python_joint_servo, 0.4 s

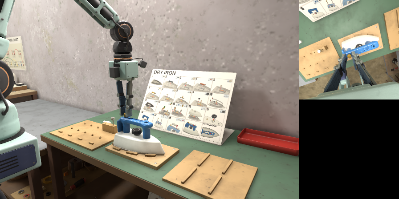R joints -19 18 -35 119 13 47 -20, 425 -83 986, 0 0 -100, -7 -100 0, 21. Torso joints 368. Base. Camera -101 -629 1204, 75 62 -23, 63 -78 -2
arm.servo_j([-0.326, 0.308, -0.608, 2.070, 0.234, 0.826, -0.349])
arm.gripper.move(0.021)
torso.move(0.368)
base.move(0.000, 0.000, 0.000)

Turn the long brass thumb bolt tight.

arm.servo_j([-0.166, 0.280, -0.424, 2.072, 0.158, 0.814, -1.233])
